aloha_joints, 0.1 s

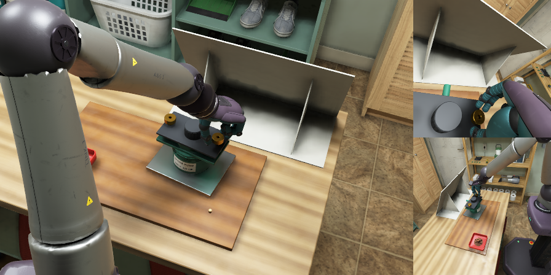R joints -27 27 -42 113 -10 16 44, 525 -118 1027, -2 1 -100, 73 -68 -2, 32, tips 15 23 125, 24 70 126, 6 71 126, -10 41 66, -22 39 59. Torso joints 742. Base. Camera -229 -196 1836, 67 9 -73, 20 -98 6
[-0.463, 0.473, -0.730, 1.975, -0.168, 0.277, 0.769, 0.34, 0.015, 0.023, 0.125, 0.024, 0.070, 0.126, 0.006, 0.071, 0.126, -0.010, 0.041, 0.066, -0.022, 0.039, 0.059, 0.742, 0.000, 0.000, 0.000]

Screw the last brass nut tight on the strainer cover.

[-0.094, 0.365, -0.373, 2.016, -0.090, 0.153, 0.331, 0.34, 0.015, 0.023, 0.125, 0.024, 0.070, 0.126, 0.007, 0.071, 0.126, -0.010, 0.041, 0.066, -0.021, 0.039, 0.059, 0.742, 0.000, 0.000, 0.000]
